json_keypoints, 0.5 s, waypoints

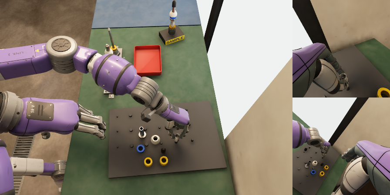R 417 -46 381, 0 0 -100, 100 0 0, 96, tips 15 -12 123, 21 106 124, 4 106 125, -13 107 122. L 690 1 76, -3 -34 -94, -98 18 -3, 6, tips 15 -32 125, 16 -61 126, 7 -44 69, -10 -40 60. Base. Camera 558 -250 806, 6 51 -86, 98 -18 -4
{"right": {"points": [417.2, -46.4, 501.4, 359.4, -46.2, 381.3, 475.4, -46.2, 381.5], "thumb": [14.9, -12.0, 123.1], "index": [21.1, 105.6, 124.2], "middle": [4.0, 106.3, 125.3], "ring": [-12.5, 106.7, 121.6]}, "left": {"points": [694.2, 42.6, 188.4, 677.5, 3.6, 75.4, 702.7, -1.0, 76.2], "thumb": [15.2, -31.8, 124.5], "index": [15.7, -60.9, 125.7], "middle": [6.5, -43.9, 68.6], "ring": [-10.3, -40.4, 60.2]}, "base": [0.0, 0.0, 0.000]}

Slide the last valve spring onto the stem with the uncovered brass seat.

{"right": {"points": [417.2, -46.4, 501.3, 359.5, -46.2, 381.2, 475.5, -46.2, 381.4]}, "left": {"points": [669.4, 113.9, 224.8, 655.3, 74.5, 111.9, 674.9, 70.8, 112.5], "thumb": [15.7, -39.4, 122.3], "index": [16.8, -53.0, 123.6], "middle": [6.6, -45.0, 64.6], "ring": [-10.3, -41.8, 57.5]}}
